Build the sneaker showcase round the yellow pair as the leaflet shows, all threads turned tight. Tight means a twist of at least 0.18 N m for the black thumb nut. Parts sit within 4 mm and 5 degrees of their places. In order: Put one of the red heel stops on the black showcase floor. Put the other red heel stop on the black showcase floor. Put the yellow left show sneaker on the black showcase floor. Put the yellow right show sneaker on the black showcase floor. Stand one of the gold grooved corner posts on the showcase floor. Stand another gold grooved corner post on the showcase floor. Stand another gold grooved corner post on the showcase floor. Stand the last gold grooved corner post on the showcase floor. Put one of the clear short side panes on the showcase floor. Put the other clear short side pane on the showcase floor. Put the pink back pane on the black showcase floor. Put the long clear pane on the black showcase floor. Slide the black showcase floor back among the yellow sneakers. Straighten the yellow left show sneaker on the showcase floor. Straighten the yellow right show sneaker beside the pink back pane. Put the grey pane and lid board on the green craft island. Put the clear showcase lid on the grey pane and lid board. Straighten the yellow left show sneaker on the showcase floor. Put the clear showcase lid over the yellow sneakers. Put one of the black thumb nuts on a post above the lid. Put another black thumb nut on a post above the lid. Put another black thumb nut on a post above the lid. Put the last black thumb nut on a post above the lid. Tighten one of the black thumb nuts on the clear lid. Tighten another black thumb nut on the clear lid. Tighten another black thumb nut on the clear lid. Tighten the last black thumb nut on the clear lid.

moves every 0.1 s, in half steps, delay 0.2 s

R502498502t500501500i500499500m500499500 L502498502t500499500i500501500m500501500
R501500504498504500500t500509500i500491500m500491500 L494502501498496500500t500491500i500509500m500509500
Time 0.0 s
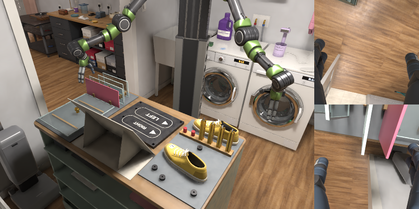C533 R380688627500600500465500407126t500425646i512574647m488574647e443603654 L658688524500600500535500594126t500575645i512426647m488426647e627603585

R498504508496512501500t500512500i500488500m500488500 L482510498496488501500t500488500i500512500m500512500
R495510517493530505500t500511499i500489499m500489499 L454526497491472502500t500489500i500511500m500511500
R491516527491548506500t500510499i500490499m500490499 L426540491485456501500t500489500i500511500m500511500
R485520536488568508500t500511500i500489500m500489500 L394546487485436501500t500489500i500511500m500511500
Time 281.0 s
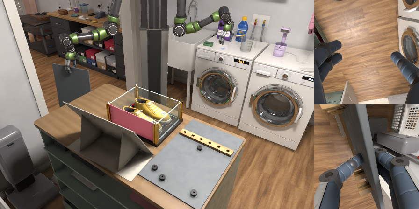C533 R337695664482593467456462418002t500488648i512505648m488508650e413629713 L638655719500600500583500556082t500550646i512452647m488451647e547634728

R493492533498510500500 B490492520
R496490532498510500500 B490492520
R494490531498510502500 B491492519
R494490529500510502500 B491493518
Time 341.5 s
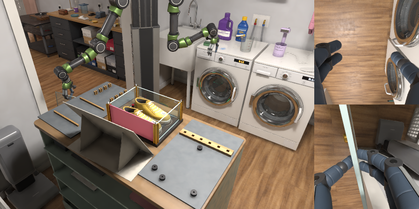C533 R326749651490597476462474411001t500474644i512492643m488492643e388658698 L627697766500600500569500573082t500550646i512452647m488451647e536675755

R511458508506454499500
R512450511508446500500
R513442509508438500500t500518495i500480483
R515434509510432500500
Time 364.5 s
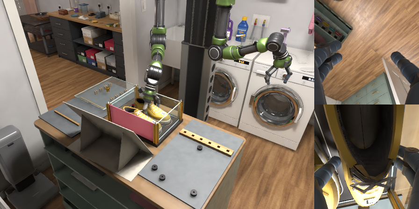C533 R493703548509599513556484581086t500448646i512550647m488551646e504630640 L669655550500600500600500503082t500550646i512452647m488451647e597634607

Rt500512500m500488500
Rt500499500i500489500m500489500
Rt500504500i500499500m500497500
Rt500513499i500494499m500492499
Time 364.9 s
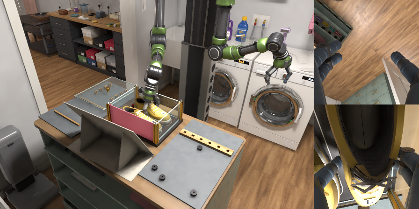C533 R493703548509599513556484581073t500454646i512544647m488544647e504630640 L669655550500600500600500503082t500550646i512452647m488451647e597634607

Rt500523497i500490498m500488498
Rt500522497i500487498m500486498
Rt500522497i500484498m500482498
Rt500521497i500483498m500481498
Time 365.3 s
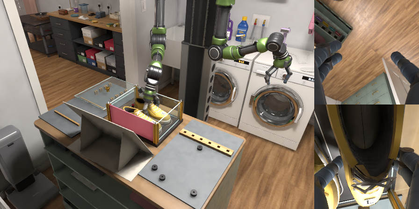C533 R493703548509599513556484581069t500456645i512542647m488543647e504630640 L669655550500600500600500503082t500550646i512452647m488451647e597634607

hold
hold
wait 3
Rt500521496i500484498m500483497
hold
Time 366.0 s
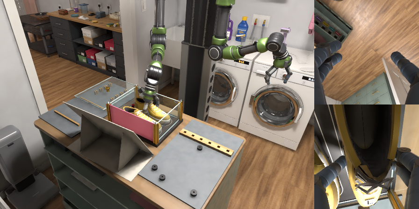C533 R493703548509599513556484581059t500462645i512537646m488537647e504630640 L669655550500600500600500503082t500550646i512452647m488451647e597634607

R500492502t500521496i500484497m500483497
R500490502t500518496i500486497m500485497
R500490502t500515497i500488498m500487498
R502492500t500512498i500491499m500491498
Rt500508499i500494499m500493499
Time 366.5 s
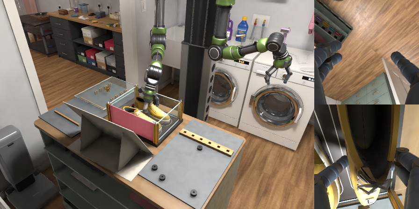C533 R493703548509599513556484581053t500464645i512535646m488535647e504630640 L669655550500600500600500503082t500550646i512452647m488451647e597634607

R502498500t500506499i500496499m500495499
R502502500500498500500t500504500i500497500m500497500
R500504502t500503500i500498500
R500502502t500504499
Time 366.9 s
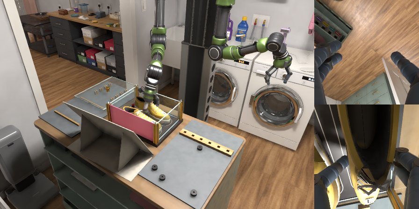C533 R494702547509599513556484581053t500464645i512534646m488534647e504630640 L669655550500600500600500503082t500550646i512452647m488451647e597634607

Rt500507499i500496500m500495499
R500498502t500509498i500494499m500493498
Rt500511498i500492499m500492498
hold
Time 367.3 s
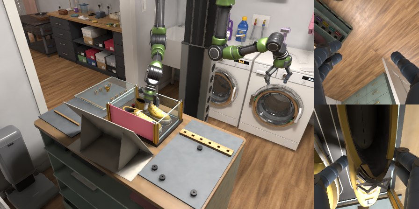C533 R494703547509599513555484582056t500463645i512535647m488535647e504630639 L669655550500600500600500503082t500550646i512452647m488451647e597634607

Rt500509499i500493499m500493499
Rt500503500i500498500m500498500
R500494502t500499500i500501500m500501500
Rt500498500i500503500m500502500
R499494504t500497500i500504500m500504500
Rt500496500i500504500m500504500
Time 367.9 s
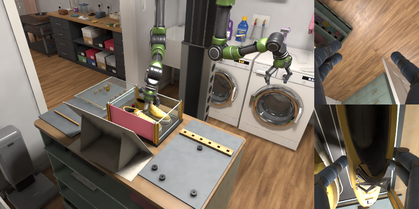C533 R494703547509599513555484582058t500462645i512536647m488536647e504630639 L669655550500600500600500503082t500550646i512452647m488451647e597634607

Rt500489500i500511500m500511500
hold
hold
Rt500498500
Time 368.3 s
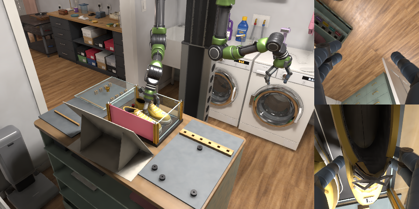C533 R494702547509599513555484582073t500454645i512544647m488544647e504630640 L669655550500600500600500503082t500550646i512452647m488451647e597634607

R500496502
R500486502
R500468502
R500440502
R500414502
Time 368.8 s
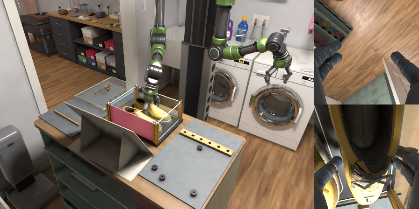C533 R494702547509599513555484582081t500450645i512548647m488548647e504630640 L669655550500600500600500503082t500550646i512452647m488451647e597634607

R502398500
R504392501500498500500
R497400505500502500500
R482414517500510500500
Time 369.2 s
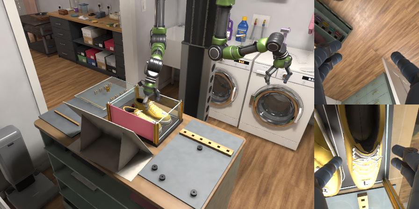C533 R494689547509599513555484582082t500450645i512548647m488548647e504630641 L669655550500600500600500503082t500550646i512452647m488451647e597634607

R449442541498526500500
R418468565498542502500
R393484585497554504500
R381490595497562504500
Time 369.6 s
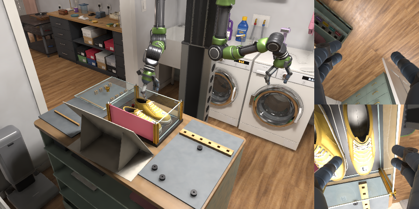C533 R491673549509599512560485579082t500450645i512548647m488548647e504631642 L669655550500600500600500503082t500550646i512452647m488451647e597634607

R376492598499566504500
R376496600499566504500
R376504600501568504500
R378514600501568504500
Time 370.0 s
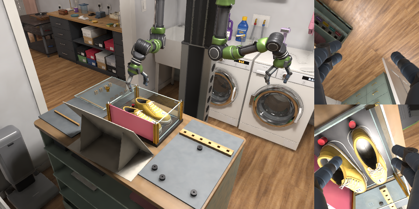C533 R471671565511599506584487553082t500450645i512548647m488548647e502633652 L669655550500600500600500503082t500550646i512452647m488451647e597634607

R382526601501570504500
R386540604501570506500
R387550604501570506500
R390556600501570506500
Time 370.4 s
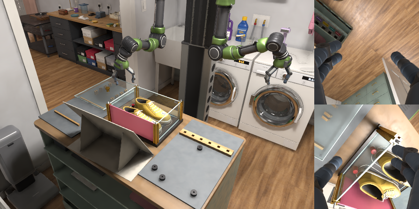C533 R449673582511599501598489513082t500450645i512548647m488548647e502633658 L669655550500600500600500503082t500550646i512452647m488451647e597634607

R391560598503568507500
R395562595503566507500
R407560586503560507500
R425560571503550505500
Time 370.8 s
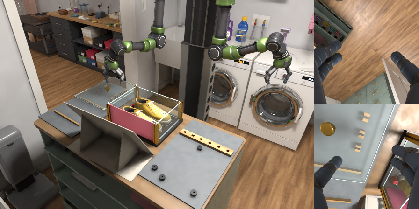C533 R432681598509600497597491476082t500450645i512548647m488548647e500633659 L669655550500600500600500503082t500550646i512452647m488451647e597634607

R453556544503530505500
R480550520
R497532505
R502514500
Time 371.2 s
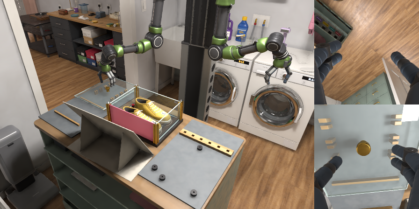C533 R415693613505600496582494443082t500450645i512548647m488548647e496633657 L668655550500600500600500503082t500550646i512452647m488451647e597634607

hold
hold
hold
R502510502t500504500i500496500m500496500
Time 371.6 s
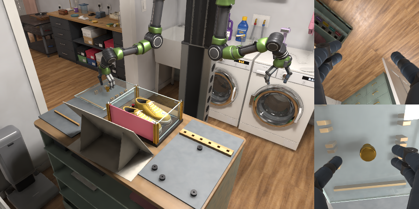C533 R415697613504600497581495442082t500450645i512548647m488548647e495633657 L669655550500600500600500503082t500550646i512452647m488451647e597634607

R504522503500500498500t500505500i500495500m500495500
R505528503t500505500i500495500m500495500
R504526503t500505500i500495500m500495500
R502516500t500505500i500495500m500495500
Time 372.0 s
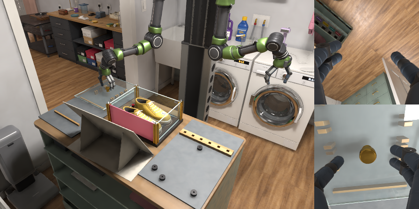C533 R415699613504600497581495442074t500454645i512545647m488545647e495633657 L668655550500600500600500503082t500550646i512452647m488451647e597634607

Rt500505500i500495500m500495500
Rt500505500i500495500m500495500
R500500502t500505500i500495500m500495500
Rt500505500i500495500m500495500
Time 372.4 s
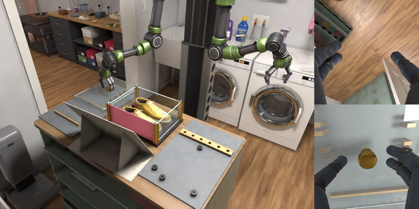C533 R416702613505600497581495442065t500459645i512540647m488540647e495633657 L669655550500600500600500503082t500550646i512452647m488451647e597634607

Rt500505500i500495500m500495500
Rt500505500i500495500m500495500
Rt500505500i500495500m500495500
Rt500505500i500495500m500495500
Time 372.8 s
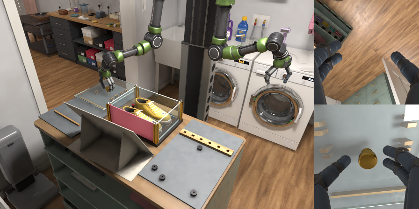C533 R415702613505600497581495442053t500465645i512535647m488535647e495633657 L669655550500600500600500503082t500550646i512452647m488451647e597634607

Rt500505500i500495500m500495500
Rt500505500i500495500m500495500
Rt500505500i500495500m500495500
Rt500505500i500495500m500495500
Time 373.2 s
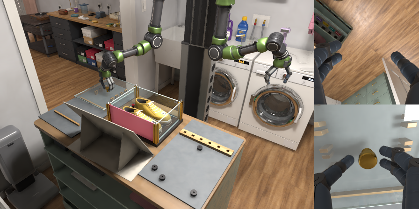C533 R415702613505600497581495442040t500471646i512528647m488528647e495633657 L669655550500600500600500503082t500550646i512452647m488451647e597634607

Rt500505500i500495500m500495500
Rt500505500i500495500m500495500
Rt500505500i500495500m500495500
Rt500505500i500495500m500495500
